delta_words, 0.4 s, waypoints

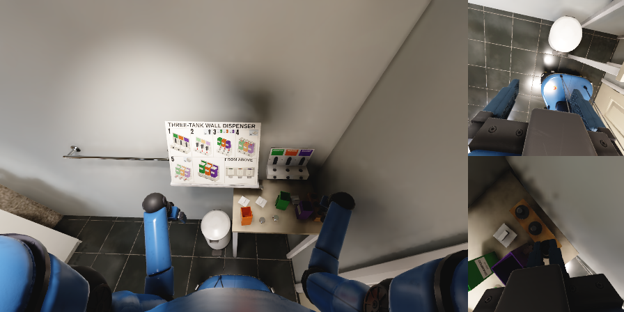R 483 792 360, 20 93 32, 85 -1 -53, 14. L -289 759 282, 1 99 10, 100 0 -3, 94. Base. Camera 926, 0 74 68, 100 0 0

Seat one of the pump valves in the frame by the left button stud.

R left 77 up 97 away 74 ccw 10 tipright 6 close 14 L right 0
